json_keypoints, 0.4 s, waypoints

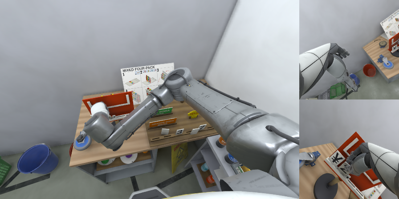R 539 149 1069, 35 -7 -93, 90 28 32, 0, tips 17 43 134, 24 60 135, 7 57 135, -11 54 131. L 419 530 1414, 0 0 -100, -100 0 0, 104, tips 9 10 133, 25 -112 135, 7 -113 135, -11 -113 131. Base. Head -12 48. Camera 132 -12 1608, 65 -14 -75, -21 -98 0
{"right": {"points": [497.1, 156.8, 1180.8, 530.3, 146.1, 1065.5, 548.4, 151.8, 1071.9], "thumb": [17.3, 43.0, 133.9], "index": [24.4, 60.1, 135.2], "middle": [6.7, 57.3, 135.2], "ring": [-11.3, 53.8, 130.9]}, "left": {"points": [418.8, 530.5, 1534.1, 356.7, 530.4, 1414.2, 480.4, 530.3, 1414.0], "thumb": [8.8, 9.9, 133.1], "index": [24.9, -112.5, 134.8], "middle": [6.5, -112.6, 135.3], "ring": [-11.3, -113.3, 131.3]}, "base": [0.0, 0.0, 0.000], "head": [-0.209, 0.839]}

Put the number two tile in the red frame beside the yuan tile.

{"right": {"points": [497.5, 154.1, 1178.3, 530.0, 146.7, 1062.6, 548.1, 152.1, 1069.1], "thumb": [15.3, 58.0, 128.3], "index": [23.6, 50.9, 131.8], "middle": [6.5, 54.3, 133.9], "ring": [-11.0, 50.9, 129.8]}, "left": {"points": [418.5, 530.3, 1534.2, 356.5, 530.3, 1414.3, 480.2, 530.3, 1414.1]}}
